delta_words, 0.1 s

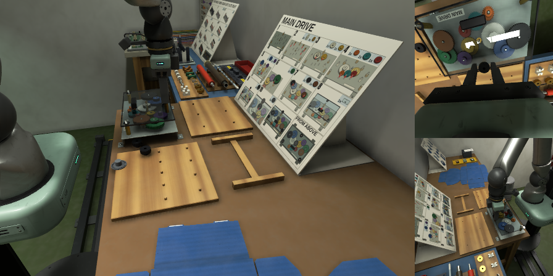R -123 279 679, 0 100 0, -11 0 99, 31. Base. Camera 362, -1 53 85, 100 2 0

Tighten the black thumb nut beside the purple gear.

R right 0 ccw 1
